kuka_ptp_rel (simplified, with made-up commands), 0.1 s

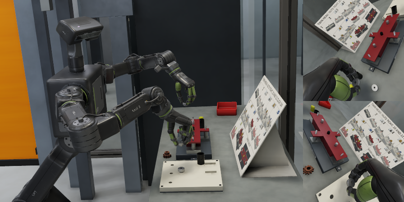R joints 82 69 -74 123 76 -66 27, 443 -219 110, 0 0 -100, 87 49 0, 17, tips 15 31 124, 24 63 125, 6 62 125, -10 42 56, -22 41 51. L joints 82 68 -69 120 80 -69 23, 451 234 128, -1 0 -100, -87 49 1, 16, tips 15 -30 124, 23 -61 125, 6 -61 125, -10 -43 56, -22 -42 51. Torso joints 392. Base. Camera 526 -1689 703, -12 95 -28, 99 10 -7

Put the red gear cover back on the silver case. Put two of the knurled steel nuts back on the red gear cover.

R: PTP_REL {A1 0.57, A2 -2.14, A3 0.40, A4 -1.32, A5 1.01, A6 -0.66, A7 -1.47}
R: GRIP(1.6)
L: PTP_REL {A1 0.31, A2 -4.26, A3 -0.33, A4 -1.53, A5 -1.47, A6 -0.80, A7 1.07}
L: GRIP(1.7)
